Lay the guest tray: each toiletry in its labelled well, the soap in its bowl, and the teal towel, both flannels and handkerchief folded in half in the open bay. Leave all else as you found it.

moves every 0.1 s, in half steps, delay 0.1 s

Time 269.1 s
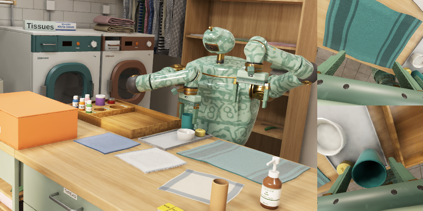C513 R546624712500600500440500580084e481588737 L597583635500600500416500554110e660550663

R500500500
R500500500500500500497
hold
R502498502500500500497
hold
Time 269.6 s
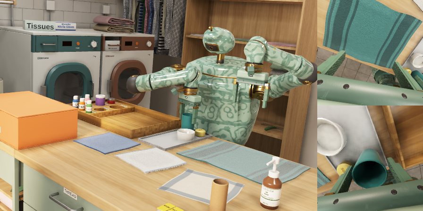C513 R546624712500600500440500580075e481588737 L597583635500600500416500554110e660550663

R500498502500500500497
hold
R500500500500500500497
hold
R500500502500500500497
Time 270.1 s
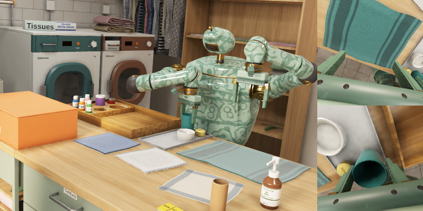C513 R546624712500600500440500580069e481588737 L597583635500600500416500554110e660550663

hold
R500498502500500500497
hold
R502498500500500500497
hold
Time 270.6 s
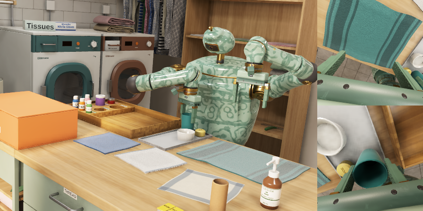C513 R546624712500600500440500580064e481588737 L597583635500600500416500554110e660550663

hold
hold
R500478502
R500454502
R500434500
R498430500
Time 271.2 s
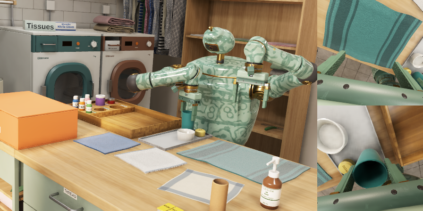C513 R546620712500600500440500580064e481585736 L597583635500600500416500554110e660550663

R496448500500504500500
R490470502500512500500
R474486506500520500500
R458490512500524500500
R442492518500524500500
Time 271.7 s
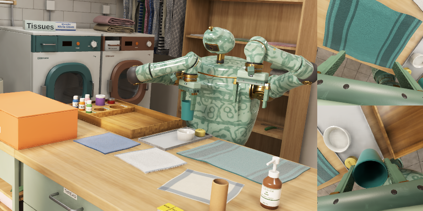C513 R543608712500600500446500584064e479577737 L597583635500600500416500554110e660550663

R428494523500524500500
R416496527500526500500
R406496531500526500500
R400496535500526500500
R398496537500526502500
